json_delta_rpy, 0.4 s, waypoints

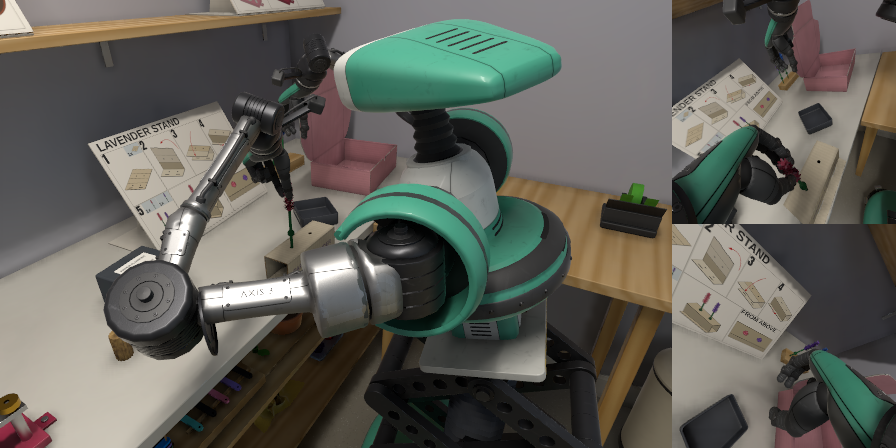R 513 -283 231, -7 -12 -99, 93 -37 -2, 35, tips 15 21 124, 24 72 125, 6 72 125, -10 40 66, -21 39 59. L 401 -21 198, -18 -18 -97, -73 69 1, 8, tips 15 -33 124, 24 -57 125, 6 -55 125, -10 -42 60, -22 -40 55. Base. Camera -8 655 556, 36 -80 -49, -92 -40 -2

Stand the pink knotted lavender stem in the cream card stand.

{"right": {"position": {"x": 0.0, "y": 0.0, "z": 0.1}, "thumb": {"thumb_x": -0.1, "thumb_y": -0.3, "thumb_z": 0.0}, "index": {"index_x": -0.2, "index_y": -0.1, "index_z": -0.3}, "middle": {"middle_x": 0.0, "middle_y": 0.2, "middle_z": 0.1}, "ring": {"ring_x": 0.0, "ring_y": 0.0, "ring_z": 0.2}, "little": {"little_x": 0.2, "little_y": 0.0, "little_z": 0.0}}, "left": {"position": {"x": -0.7, "y": 0.4, "z": -22.4}, "grip": 0.00, "thumb": {"thumb_x": 1.0, "thumb_y": -4.9, "thumb_z": -1.1}, "index": {"index_x": -0.9, "index_y": 4.0, "index_z": -1.2}, "middle": {"middle_x": -0.1, "middle_y": 0.7, "middle_z": -0.4}, "ring": {"ring_x": -0.1, "ring_y": 0.7, "ring_z": 0.7}, "little": {"little_x": 0.3, "little_y": 0.0, "little_z": 0.0}}, "base": {"forward": 0.2, "left": 0.1, "turn_left": 0.0}}
